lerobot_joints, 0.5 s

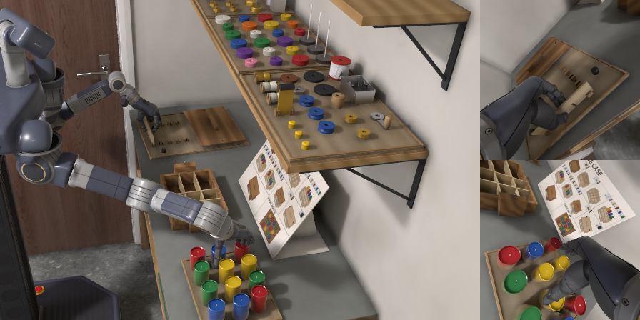R joints 18 73 51 52 -12 -110 -88, 568 -443 948, 0 0 -100, 73 68 0, 96, tips 15 -12 123, 21 106 124, 4 106 125, -13 107 122, -28 104 102. L joints 92 44 -70 107 52 -79 -9, 435 389 871, 0 1 -100, -99 11 0, 17, tips 15 -31 124, 23 -62 126, 6 -62 125, -10 -40 66, -21 -39 60. Torso joints 536. Base. Camera 269 -1533 2026, 23 80 -56, 97 -24 5
{"right_j1.pos": 18.2, "right_j2.pos": 72.9, "right_j3.pos": 50.8, "right_j4.pos": 51.7, "right_j5.pos": -11.7, "right_j6.pos": -109.6, "right_j7.pos": -87.7, "right_grip.pos": 100, "right_thumb_x.pos": 15.0, "right_thumb_y.pos": -12.1, "right_thumb_z.pos": 123.1, "right_index_x.pos": 21.1, "right_index_y.pos": 105.6, "right_index_z.pos": 124.2, "right_middle_x.pos": 4.0, "right_middle_y.pos": 106.3, "right_middle_z.pos": 125.3, "right_ring_x.pos": -12.5, "right_ring_y.pos": 106.7, "right_ring_z.pos": 121.6, "right_little_x.pos": -28.1, "right_little_y.pos": 104.4, "right_little_z.pos": 102.2, "left_j1.pos": 91.5, "left_j2.pos": 44.0, "left_j3.pos": -70.2, "left_j4.pos": 106.9, "left_j5.pos": 52.4, "left_j6.pos": -78.9, "left_j7.pos": -9.3, "left_grip.pos": 18, "left_thumb_x.pos": 15.0, "left_thumb_y.pos": -30.6, "left_thumb_z.pos": 124.5, "left_index_x.pos": 23.3, "left_index_y.pos": -62.5, "left_index_z.pos": 125.7, "left_middle_x.pos": 6.3, "left_middle_y.pos": -62.4, "left_middle_z.pos": 125.0, "left_ring_x.pos": -9.7, "left_ring_y.pos": -40.2, "left_ring_z.pos": 65.8, "left_little_x.pos": -20.9, "left_little_y.pos": -38.8, "left_little_z.pos": 59.8, "t1.pos": 535.9, "forward.pos": 0.0, "left.pos": 0.0, "turn_left.pos": 0.0}

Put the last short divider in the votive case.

{"right_j1.pos": 18.2, "right_j2.pos": 72.9, "right_j3.pos": 50.8, "right_j4.pos": 51.7, "right_j5.pos": -11.7, "right_j6.pos": -109.6, "right_j7.pos": -87.7, "right_grip.pos": 100, "right_thumb_x.pos": 14.9, "right_thumb_y.pos": -12.0, "right_thumb_z.pos": 123.1, "right_index_x.pos": 21.1, "right_index_y.pos": 105.6, "right_index_z.pos": 124.2, "right_middle_x.pos": 3.9, "right_middle_y.pos": 106.3, "right_middle_z.pos": 125.3, "right_ring_x.pos": -12.6, "right_ring_y.pos": 106.7, "right_ring_z.pos": 121.6, "right_little_x.pos": -28.2, "right_little_y.pos": 104.3, "right_little_z.pos": 102.2, "left_j1.pos": 91.5, "left_j2.pos": 44.1, "left_j3.pos": -70.2, "left_j4.pos": 106.9, "left_j5.pos": 52.4, "left_j6.pos": -79.0, "left_j7.pos": -9.3, "left_grip.pos": 0, "left_thumb_x.pos": 17.8, "left_thumb_y.pos": -54.4, "left_thumb_z.pos": 117.9, "left_index_x.pos": 20.5, "left_index_y.pos": -50.5, "left_index_z.pos": 121.5, "left_middle_x.pos": 4.6, "left_middle_y.pos": -50.1, "left_middle_z.pos": 120.3, "left_ring_x.pos": -9.7, "left_ring_y.pos": -40.1, "left_ring_z.pos": 65.8, "left_little_x.pos": -21.0, "left_little_y.pos": -38.8, "left_little_z.pos": 59.7, "t1.pos": 535.9, "forward.pos": 0.0, "left.pos": 0.0, "turn_left.pos": 0.0}
